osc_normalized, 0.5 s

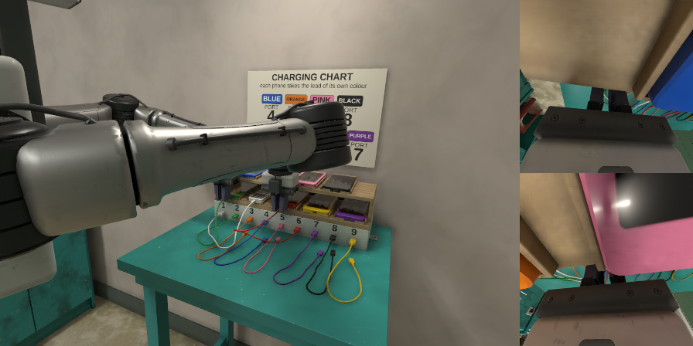R 634 -92 91, 5 1 -100, 28 -96 0, 11. L 579 91 92, 5 2 -100, 28 -96 0, 11. Base. Camera 16 -554 383, 73 64 -24, 66 -75 3

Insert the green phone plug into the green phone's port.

[0.021, 0.005, -0.001, 0.000, 0.000, 0.000, 0.44, 0.021, 0.005, 0.003, 0.000, 0.000, 0.000, 0.44, -0.002, -0.001, 0.000]
